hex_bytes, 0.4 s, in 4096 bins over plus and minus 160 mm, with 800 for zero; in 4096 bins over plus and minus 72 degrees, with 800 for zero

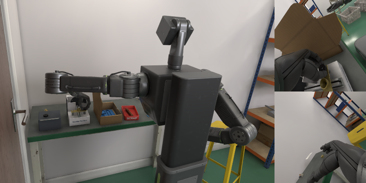R 327 563 1215, -64 -6 76, 77 -4 64, 81, tips 13 -10 103, 18 89 104, 3 90 105, -11 90 102, -24 88 86. L -290 555 1155, 0 100 1, -76 1 -65, 17, tips 14 -25 104, 20 -54 105, 5 -53 104, -8 -34 48, -18 -34 44. Base. Camera 653, 3 34 94, 100 -8 0

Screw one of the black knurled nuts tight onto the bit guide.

8027FE7FD8008008000008008008008008008008008008008008008008008008008047FF8097FF806A0FFA97FF80F8008027FF8018007F18108008008007FD7F47F8800800800
